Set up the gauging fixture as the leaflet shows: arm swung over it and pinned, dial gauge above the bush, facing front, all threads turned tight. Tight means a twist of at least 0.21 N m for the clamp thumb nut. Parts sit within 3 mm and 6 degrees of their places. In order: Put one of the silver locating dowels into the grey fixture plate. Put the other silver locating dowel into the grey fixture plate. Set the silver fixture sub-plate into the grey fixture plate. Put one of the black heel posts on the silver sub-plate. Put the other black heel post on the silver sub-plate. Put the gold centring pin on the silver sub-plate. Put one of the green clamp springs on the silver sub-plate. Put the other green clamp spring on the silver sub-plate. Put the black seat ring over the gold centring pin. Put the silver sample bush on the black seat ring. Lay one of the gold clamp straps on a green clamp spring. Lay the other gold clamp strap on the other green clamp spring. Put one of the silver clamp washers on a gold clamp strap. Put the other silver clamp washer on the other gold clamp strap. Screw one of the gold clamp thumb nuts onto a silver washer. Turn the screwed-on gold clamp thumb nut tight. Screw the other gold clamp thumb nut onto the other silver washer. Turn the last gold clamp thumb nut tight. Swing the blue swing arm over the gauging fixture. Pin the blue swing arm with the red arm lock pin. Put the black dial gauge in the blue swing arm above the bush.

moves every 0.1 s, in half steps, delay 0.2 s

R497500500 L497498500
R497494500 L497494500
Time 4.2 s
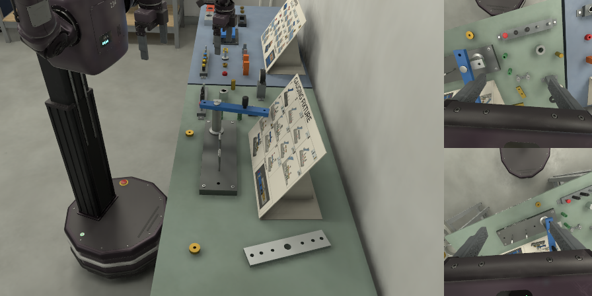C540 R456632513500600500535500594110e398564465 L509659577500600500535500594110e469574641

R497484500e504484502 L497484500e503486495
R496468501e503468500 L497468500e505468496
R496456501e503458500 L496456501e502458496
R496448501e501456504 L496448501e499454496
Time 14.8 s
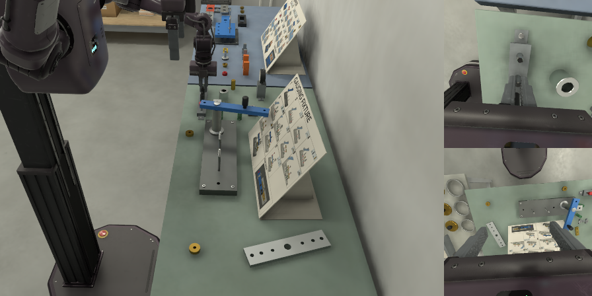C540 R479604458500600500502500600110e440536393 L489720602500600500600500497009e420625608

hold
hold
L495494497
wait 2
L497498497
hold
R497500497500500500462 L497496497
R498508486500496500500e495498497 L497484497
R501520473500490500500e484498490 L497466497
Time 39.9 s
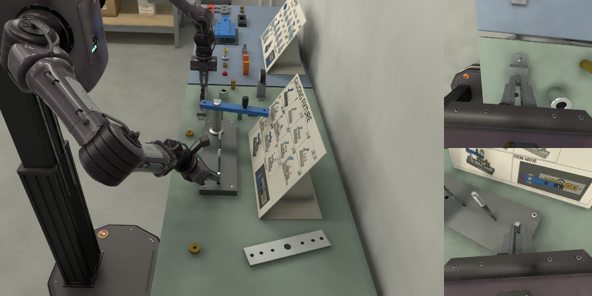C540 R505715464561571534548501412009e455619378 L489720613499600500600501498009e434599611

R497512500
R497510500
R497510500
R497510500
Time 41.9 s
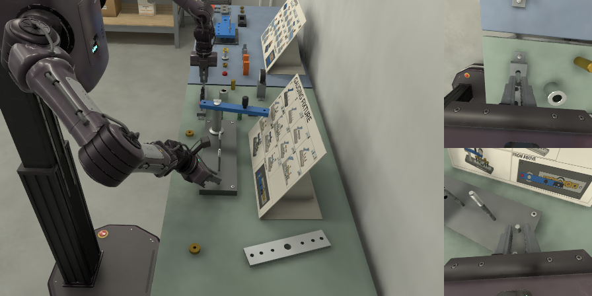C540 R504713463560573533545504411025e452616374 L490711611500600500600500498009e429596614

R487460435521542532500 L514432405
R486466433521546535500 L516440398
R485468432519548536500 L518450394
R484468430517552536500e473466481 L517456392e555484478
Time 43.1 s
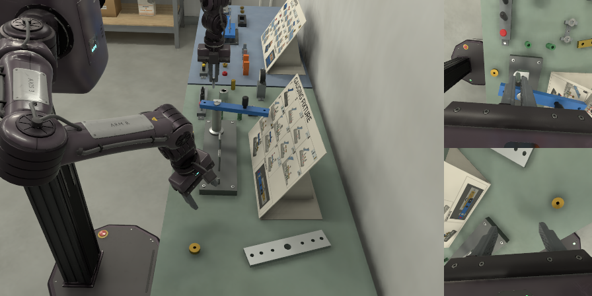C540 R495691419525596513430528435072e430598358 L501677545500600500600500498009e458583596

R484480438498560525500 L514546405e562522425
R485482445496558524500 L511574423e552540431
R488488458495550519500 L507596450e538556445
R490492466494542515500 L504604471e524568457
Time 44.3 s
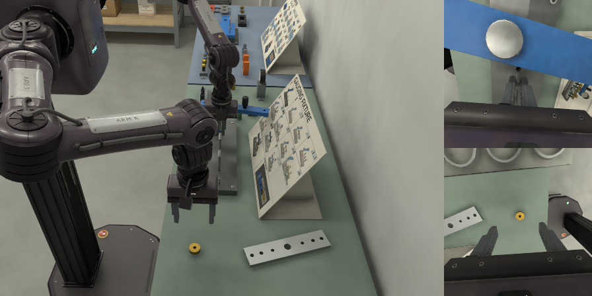C540 R490686396500600500400500502072e431596358 L507712516500600500600500498009e477602570

hold
L498498504
R497498505 L498498507
hold
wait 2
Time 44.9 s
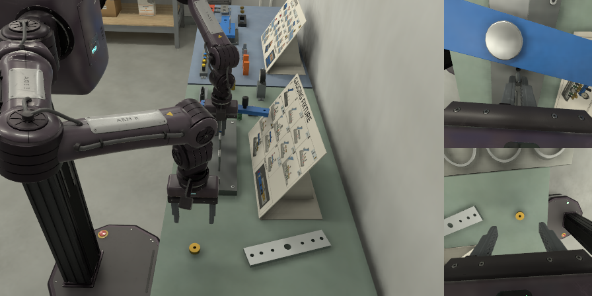C540 R490686397500600500400500502072e431596358 L507712516500600500600500498009e476602571

R497498503 L497502503
L497504505
L499508508
L499508508499500498500
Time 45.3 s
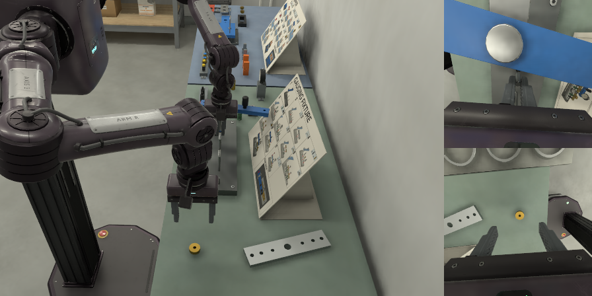C540 R490686397500600500400500502072e431596358 L507712517500600500600500498009e476602571

L496508508
L498508507
L498510504
L498510501
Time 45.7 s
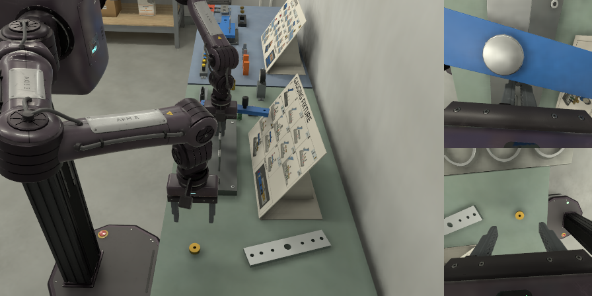C540 R490686397500600500400500502072e431596358 L507714518500600500600500498009e476603572

L498498501
hold
hold
hold
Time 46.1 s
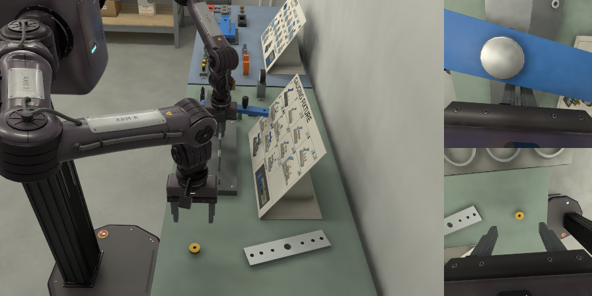C540 R490686397500600500400500502072e431596358 L507715518500600500600500497009e476604571

hold
hold
hold
L497494503
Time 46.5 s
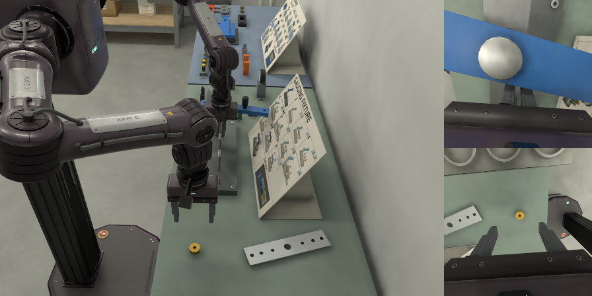C540 R490686397500600500400500502072e431596358 L507715518500600500600500498009e476604572

L497488500
L498484494
L496484493
L498490494
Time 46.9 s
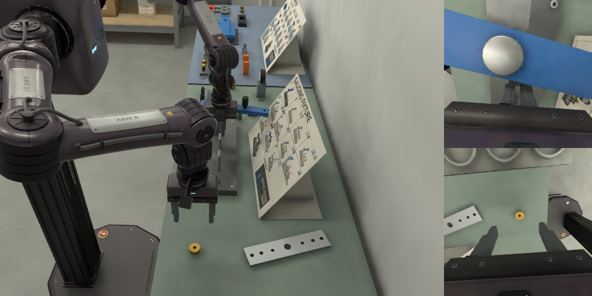C540 R490686397500600500400500502072e431596358 L507713517500600500600500498009e476603572

hold
hold
L497498503
hold
L498502504
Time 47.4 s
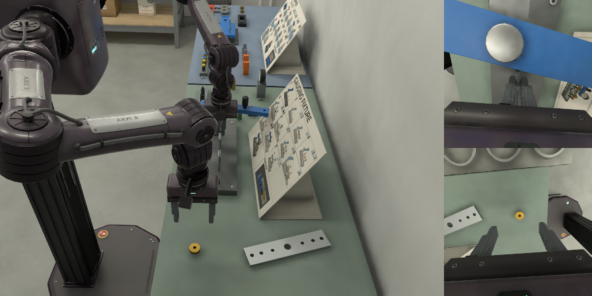C540 R490686397500600500400500502072e431596358 L507712516500600500600500497009e476602571

L498506507
L498510510
L498510510
L498508507
L498508504
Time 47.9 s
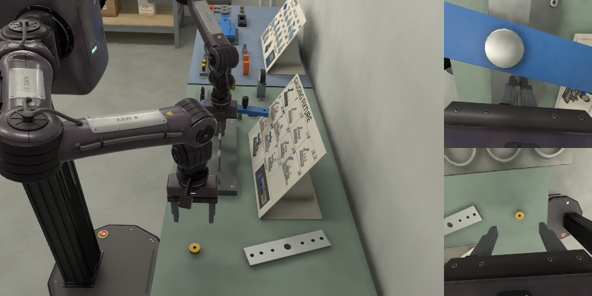C540 R490686397500600500400500502072e431596358 L507713517500600500600500498009e476603572

L498510501
L498512501
L498514501500500500500
L498500501
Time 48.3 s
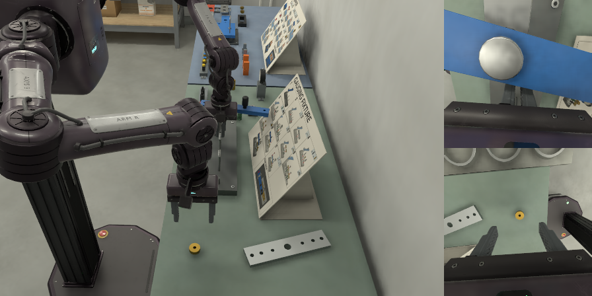C540 R490686397500600500400500502072e431596358 L507715518500600500600500498009e476604571

L498498504
hold
hold
hold
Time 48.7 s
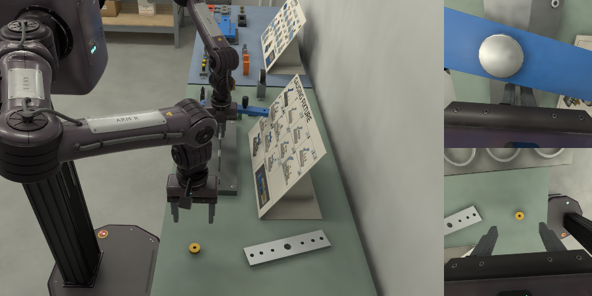C540 R490686397500600500400500502072e431596358 L507715518500600500600500497009e476604571

hold
L496494501
L497488500
L498484494
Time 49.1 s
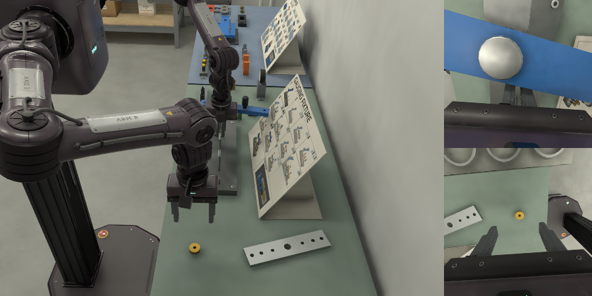C540 R490686397500600500400500502072e431596358 L507715518500600500600500497009e476604572

L498484491
L498488494
hold
hold
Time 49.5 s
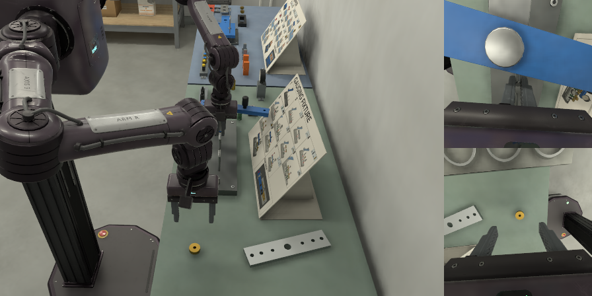C540 R490686397500600500400500502072e431596358 L507712516500600500600500498009e476603571

L497500503
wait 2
L497500503
L498504504
L499508508
L498508510
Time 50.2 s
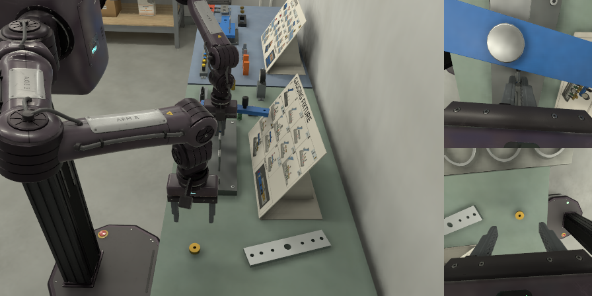C540 R490686397500600500400500502072e431596358 L507712516500600500600500497009e476603571

L498508510
L498510507
L497510503
L498510501
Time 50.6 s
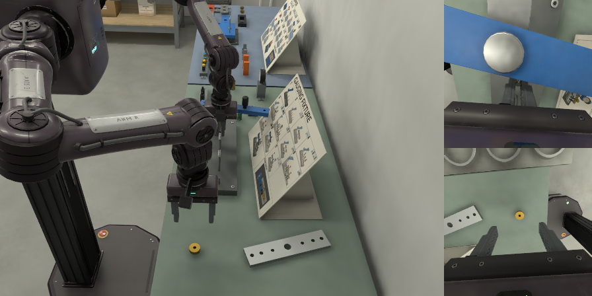C540 R490686397500600500400500502072e431596358 L507714518500600500600500497009e476604572

L498512501
L498516501
L498500501
L498498504
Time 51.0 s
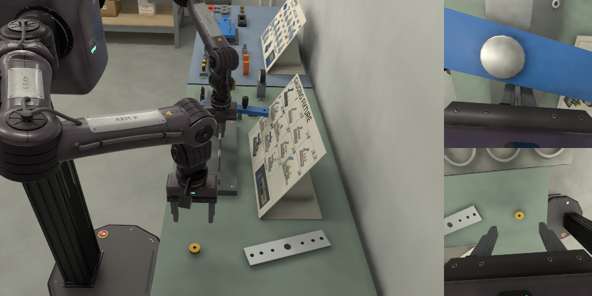C540 R490686397500600500400500502072e431596358 L507715518500600500600500497009e476605571

hold
hold
L497498503
hold
